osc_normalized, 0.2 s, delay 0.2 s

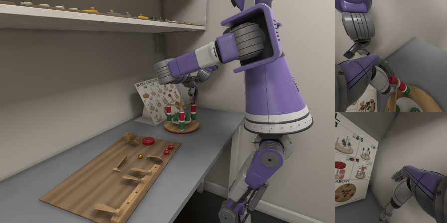R 490 -400 172, 27 -32 -91, 59 -69 42, 96, tips 15 -12 123, 21 106 124, 4 106 125, -13 107 122. L 383 -166 158, 2 -2 -100, 0 100 -2, 24, tips 15 -27 125, 24 -66 125, 6 -66 125, -10 -42 56. Base. Camera -135 899 501, 53 -78 -33, -84 -54 -4

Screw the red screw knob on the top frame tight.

[0.000, 0.000, 0.000, 0.000, 0.000, 0.000, -1.00, 0.000, 0.000, 0.000, 0.000, 0.000, 0.000, 0.000, 0.000, 0.000, 0.000, 0.000, 0.000, 0.005, -0.001, 0.005, -0.013, 0.003, 0.575, 0.40, 0.000, 0.000, 0.000, 0.000, 0.000, 0.000, 0.000, 0.000, 0.000, 0.000, 0.000, 0.000, 0.000, 0.000, 0.000]
